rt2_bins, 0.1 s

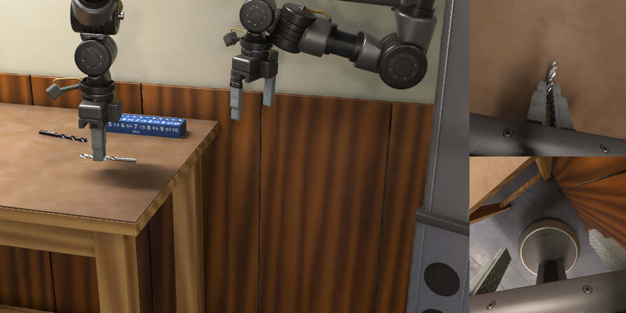R 402 -94 94, 6 0 -100, 0 -100 0, 110. L 579 199 39, 4 2 -100, 50 -87 1, 7. Camera -451 1147 593, 54 -75 -38, -81 -59 0

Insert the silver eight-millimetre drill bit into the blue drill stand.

0 128 128 128 128 128 128 0 129 122 135 133 119 117 255
